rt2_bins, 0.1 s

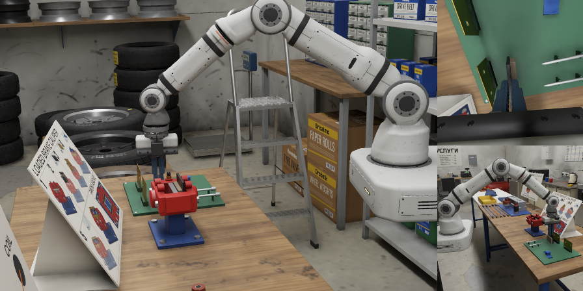R 699 -63 67, 0 0 -100, -100 -9 0, 4. Base. Camera 562 1529 589, -2 -96 -26, -100 3 -3

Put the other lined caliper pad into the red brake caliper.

0 128 130 146 128 128 129 254 128 128 128
